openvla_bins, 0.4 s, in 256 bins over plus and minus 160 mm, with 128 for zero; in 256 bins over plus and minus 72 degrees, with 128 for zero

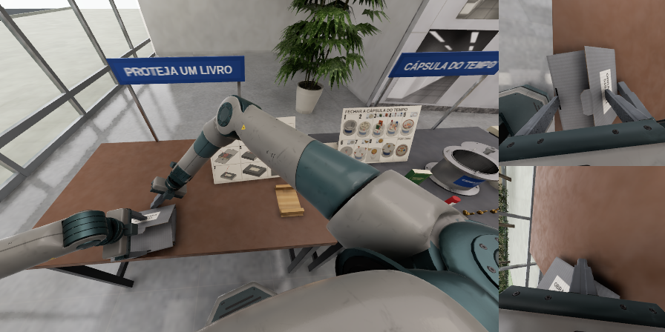R -427 177 744, -69 61 40, 68 34 65, 0. L -398 257 618, -8 43 90, -24 -88 40, 113. Base. Camera 688, 0 -67 -74

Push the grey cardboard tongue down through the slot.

130 129 118 128 128 128 0 128 128 129 128 128 128 203 128 128 128
